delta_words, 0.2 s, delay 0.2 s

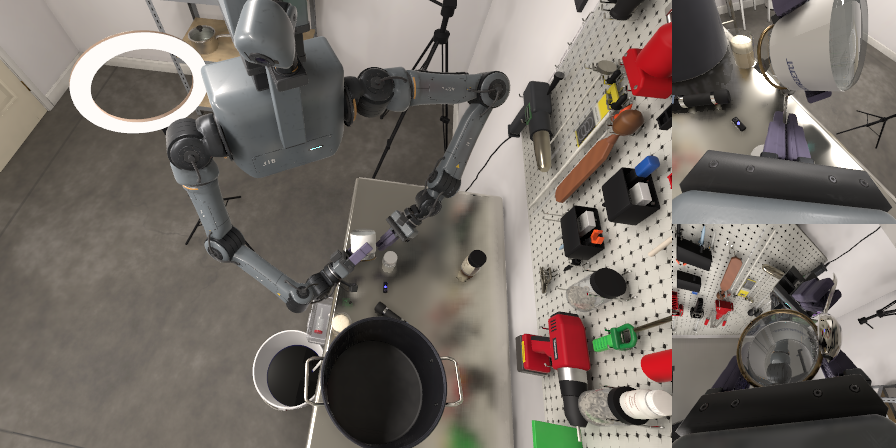R 83 1053 510, 74 -44 51, 0 76 65, 80. L 138 1112 533, -66 63 -40, -52 0 86, 6. Base. Camera 1251, -1 87 48, 100 1 0

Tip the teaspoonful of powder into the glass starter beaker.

R up 1 near 2 tipaway 2 close 10 L right 0 close 6 B500500500
